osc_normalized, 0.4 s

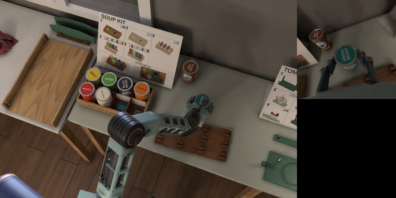R 624 -243 95, 71 -13 -70, -18 -98 0, 74. Camera -12 -242 1575, 37 15 -92, 26 -96 -6

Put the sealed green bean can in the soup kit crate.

[-0.055, 0.126, 0.411, 0.000, -0.003, 0.185, 0.07]
